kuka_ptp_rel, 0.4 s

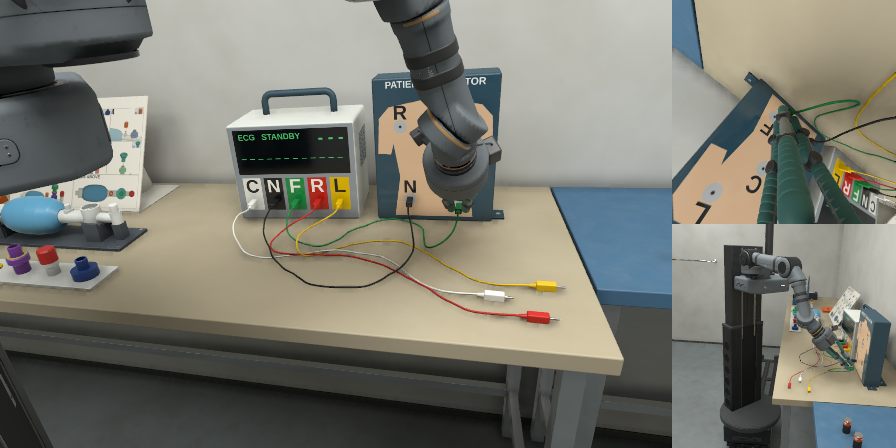R joints 51 -51 85 74 -54 -38 127, 725 14 69, 53 48 -70, -52 -46 -72, 15. Torso joints 910. Base. Camera 128 -581 432, 43 79 -43, 86 -51 -8

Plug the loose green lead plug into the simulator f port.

PTP_REL {A1 -3.01, A2 4.00, A3 1.37, A4 -2.61, A5 -5.39, A6 -0.85, A7 2.94}
GRIP(0.4)
